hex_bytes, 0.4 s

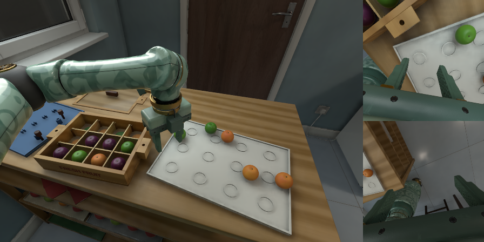R 530 154 125, 0 100 0, 90 0 -44, 110. L -35 360 324, 0 100 1, 83 0 55, 54. Base. Head 26 41. Camera 457, 0 66 75, 100 0 0

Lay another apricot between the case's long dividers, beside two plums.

80080080080080080000048FB32828800800800831800800800800800
